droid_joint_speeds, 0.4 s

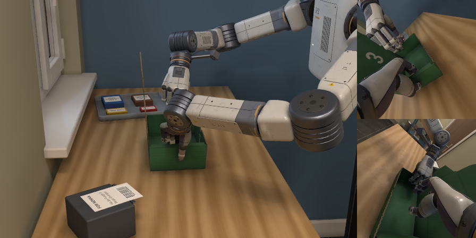R joints 64 32 -70 97 80 -60 -24, 531 -16 122, 9 2 -100, 17 99 3, 40, tips 15 19 125, 23 74 125, 6 75 125, -10 40 66, -21 39 60. L joints 56 42 -70 86 103 -56 -61, 538 114 46, 3 -13 -99, -3 99 -13, 7, tips 16 -36 122, 23 -58 124, 7 -58 122, -10 -44 55, -22 -42 50. Torso joints 740. Base. Camera 620 1270 579, -6 -94 -35, -100 7 0

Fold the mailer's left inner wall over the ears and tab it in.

[-0.14, 0.00, -0.03, 0.53, -0.92, 0.00, 1.34, 0.58, 0.000, 0.000, 0.000, 0.000, 0.000, 0.000, 0.000, 0.000, 0.000, 0.000, 0.000, 0.000, 0.000, 0.000, 0.000, 0.09, -0.04, -0.09, 0.03, -0.18, -0.06, 0.18, 1.00, 0.000, 0.000, 0.000, 0.000, 0.000, 0.000, 0.000, 0.000, 0.000, 0.000, 0.000, 0.000, 0.000, 0.000, 0.000, 0.000, 0.000, 0.000, 0.000]
